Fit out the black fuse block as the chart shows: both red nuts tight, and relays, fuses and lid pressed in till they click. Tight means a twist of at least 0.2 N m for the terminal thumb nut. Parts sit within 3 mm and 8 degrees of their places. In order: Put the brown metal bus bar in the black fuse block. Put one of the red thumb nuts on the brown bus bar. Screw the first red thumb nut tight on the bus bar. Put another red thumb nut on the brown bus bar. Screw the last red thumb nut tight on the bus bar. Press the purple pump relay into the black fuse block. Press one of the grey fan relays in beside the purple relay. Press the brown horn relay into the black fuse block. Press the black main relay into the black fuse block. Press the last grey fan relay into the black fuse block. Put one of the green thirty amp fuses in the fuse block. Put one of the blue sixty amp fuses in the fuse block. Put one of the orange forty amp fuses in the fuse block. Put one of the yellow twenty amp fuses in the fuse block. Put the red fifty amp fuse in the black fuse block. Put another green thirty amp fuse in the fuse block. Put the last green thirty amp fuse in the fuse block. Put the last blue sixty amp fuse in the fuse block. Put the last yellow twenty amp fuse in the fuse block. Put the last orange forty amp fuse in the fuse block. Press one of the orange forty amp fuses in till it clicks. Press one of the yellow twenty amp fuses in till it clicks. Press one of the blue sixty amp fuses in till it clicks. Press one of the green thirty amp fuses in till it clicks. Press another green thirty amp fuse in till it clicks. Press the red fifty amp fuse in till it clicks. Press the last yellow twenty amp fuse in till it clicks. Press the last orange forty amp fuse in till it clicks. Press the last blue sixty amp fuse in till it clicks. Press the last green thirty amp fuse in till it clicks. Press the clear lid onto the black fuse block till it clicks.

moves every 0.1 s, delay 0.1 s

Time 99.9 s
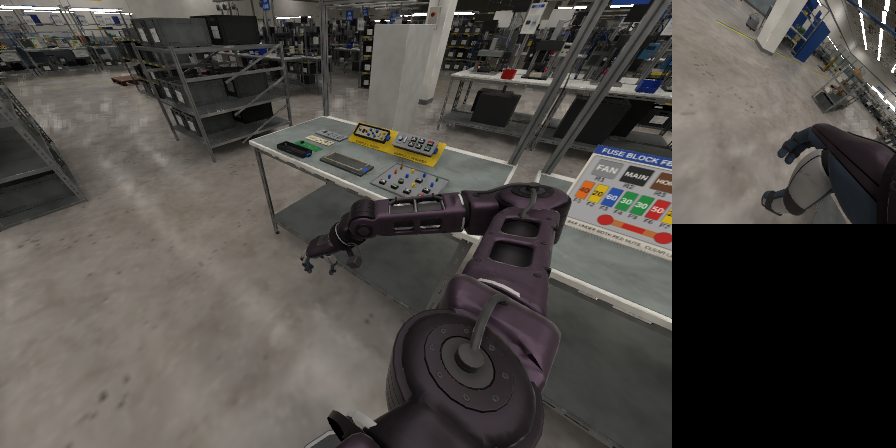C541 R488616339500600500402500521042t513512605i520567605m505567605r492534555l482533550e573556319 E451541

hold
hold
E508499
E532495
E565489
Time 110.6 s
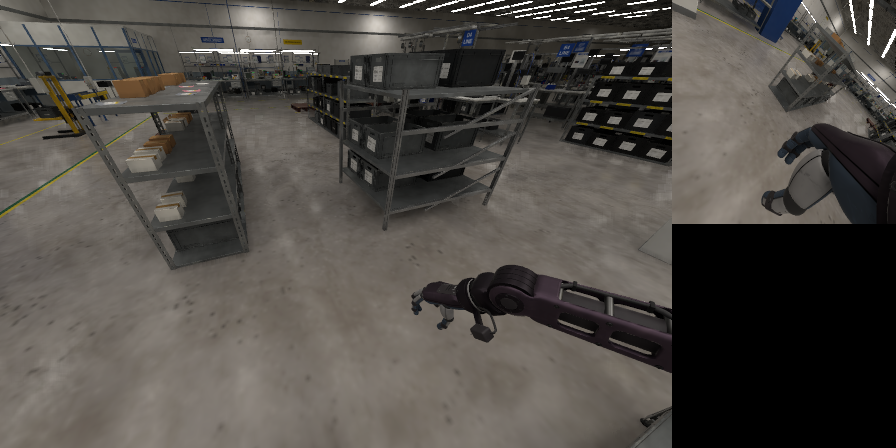C535 R551618325500600500431500572042t513512605i520567605m505567605r492534555l482533550e610558261 E486535

B545499469
B547499467
B550499466
B553498464
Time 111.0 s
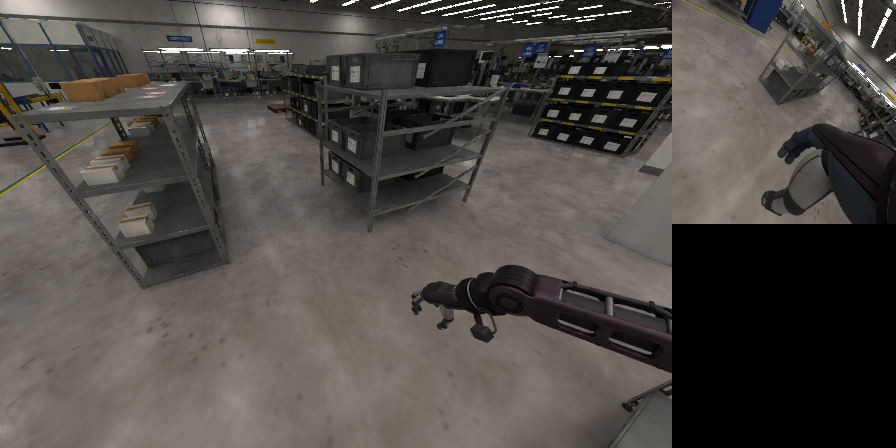C535 R551618325500600500431500572042t513512605i520567605m505567605r492534555l482533550e610558261 E486535

B556498462
B557498461
B560498460
B561498459
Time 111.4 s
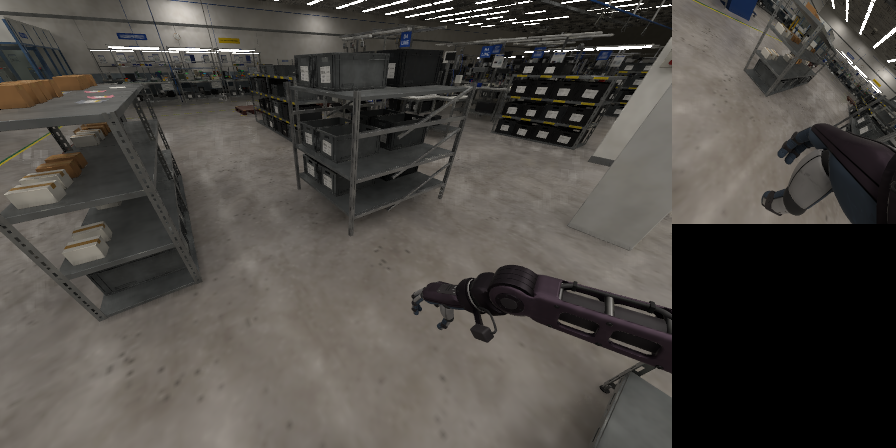C535 R551619324500600500431500572042t513512605i520567605m505567605r492534555l482533550e610558261 E486535

B565497456
B565497456
B568497454
B569497453
